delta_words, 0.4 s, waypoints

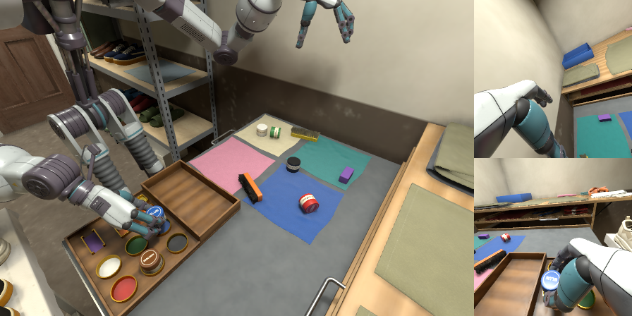R -245 531 389, 45 80 39, 65 0 -76, 42, tips 21 24 153, 30 88 155, 5 86 155. L 273 187 812, 17 98 -5, -94 18 29, 119, tips 21 14 152, 30 -130 154, 6 -130 154. Base. Camera 606, -1 64 77, 100 2 0

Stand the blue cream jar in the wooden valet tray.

R right 4 down 7 close 15t503519497i499488498m500495499 L right 0 B500500500
